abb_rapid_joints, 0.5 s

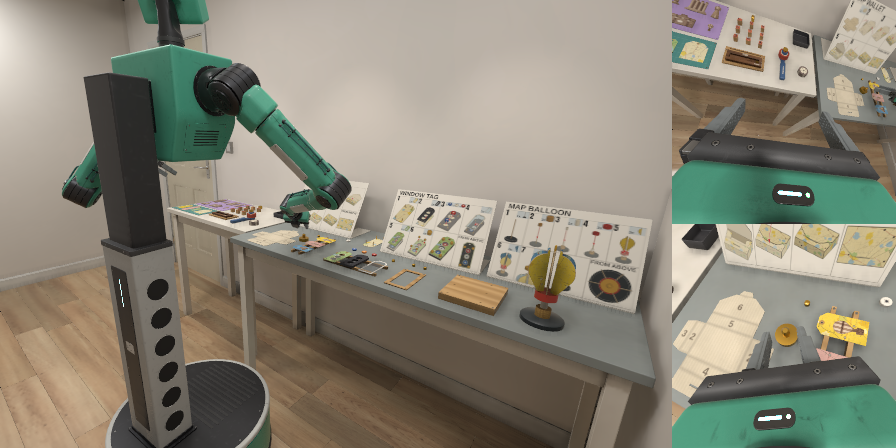R joints 35 32 -80 94 -7 -45 -110, 583 -69 82, 71 29 -64, 37 -93 0, 38. L joints -29 19 59 121 78 -80 145, 330 561 301, 76 -23 -61, -17 -97 15, 110. Torso joints 856. Base. Camera -597 -1023 500, 81 52 -26, 55 -84 2
T_ROB_R: MoveAbsJ [34.8,31.7,-79.6,94.4,-6.9,-44.7,-110.1], vmax, fine, tool0;
T_ROB_R: g_MoveTo 37.9;
T_ROB_L: MoveAbsJ [-28.7,19.2,59.4,121.0,77.9,-79.8,144.5], vmax, fine, tool0;
T_ROB_L: g_MoveTo 110.0;
Set_torso [855.6];
Set_base [0.0,0.0,0.0];

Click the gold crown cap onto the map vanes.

T_ROB_R: MoveAbsJ [34.7,30.2,-79.6,91.0,-7.5,-42.9,-109.7], vmax, fine, tool0;
T_ROB_L: MoveAbsJ [-28.7,19.3,59.3,120.9,77.9,-79.8,144.5], vmax, fine, tool0;
Set_base [0.0,0.2,0.0];
